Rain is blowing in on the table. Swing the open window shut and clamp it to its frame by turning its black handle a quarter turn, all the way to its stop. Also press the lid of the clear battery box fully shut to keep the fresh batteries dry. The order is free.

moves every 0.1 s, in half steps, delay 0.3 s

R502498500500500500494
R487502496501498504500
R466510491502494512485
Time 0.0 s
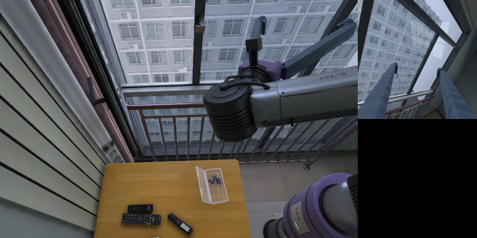C558 R585603391558516580580471447190e626553297

R440518482506490521500
R420526473507488527488
R407528465507490531500
R404524459509492529489
R404522457509492529500
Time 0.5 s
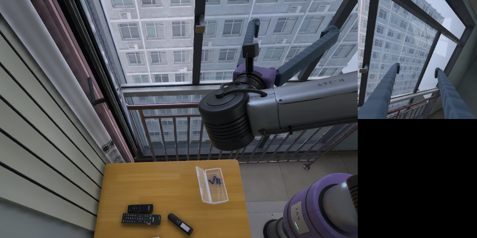C558 R573607387550520584586485452159e623554295

R405520455509492529489
R407520453509494529500
R407520453509494529488
R407518453509494527500
R411518452510494527489
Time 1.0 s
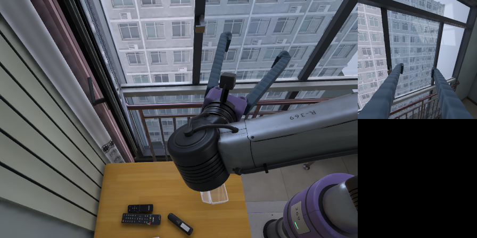C558 R547613376539525589589513457137e609558290

R411518452510494527500
R407518451509494527489
R407516451509496529500
R411516452511496529489
R409518452510494527500
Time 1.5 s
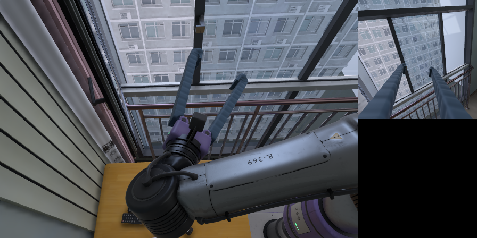C558 R521619362529526592584538463103e594565283

R409518450510494527488
R409518452511494529500
R407518453511494529489
R409516452511492529500
R409518452511492529492
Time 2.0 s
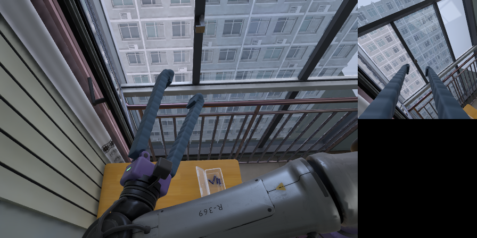C558 R495624349520524595572562469079e577575274

R410518456513494528500
R406518457513494528500
R402520461511492529500
R404518469511492531500
R403518480513492532500
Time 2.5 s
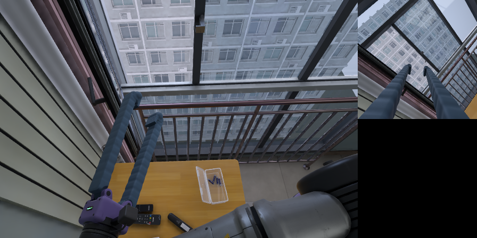C558 R469630337511518598554581478060e560591264

R397522489513492532500
R398524507514492534500
R403522526514492536500
R415522549514494534500
R428522569513496532500
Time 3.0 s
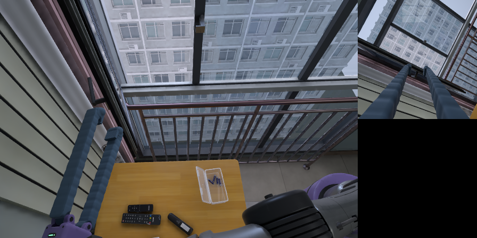C558 R442637332503511599528595488060e542614259

R449516573512498526500
R476508563511500518500
R492502540508498513500
R500500522
R504496510502498502500
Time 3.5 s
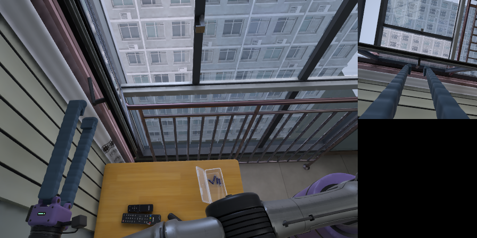C558 R426643348502502600503600498060e530632265

hold
hold
hold
hold
R502496500
